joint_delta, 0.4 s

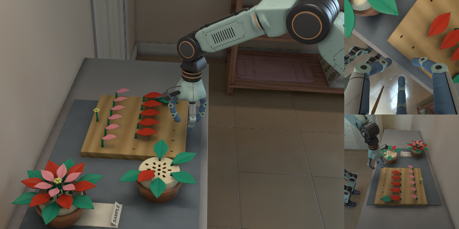R joints 25 41 75 9 57 49, 531 -241 120, 1 6 -100, 20 -98 -6, 51, tips 0 -33 147, 29 16 146, -29 17 147. Torso joints 254. Base. Camera 514 913 976, 5 -81 -59, -100 -7 2

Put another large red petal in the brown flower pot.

R552489542532459807500t500499499i500500500m500500500 B500500500
